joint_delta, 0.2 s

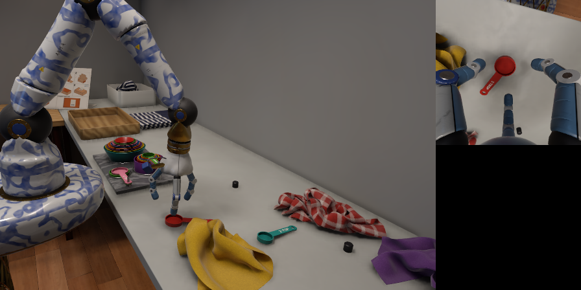R joints 16 25 -12 123 10 39 -106, 375 -153 75, -9 6 -99, 33 94 3, 84, tips 0 -50 147, 43 25 147, -44 25 147. Torso joints 578. Base. Camera 67 -857 503, 51 80 -33, 85 -52 4

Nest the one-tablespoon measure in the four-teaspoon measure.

R503507503504503487497501t500500500i501501500m499500500
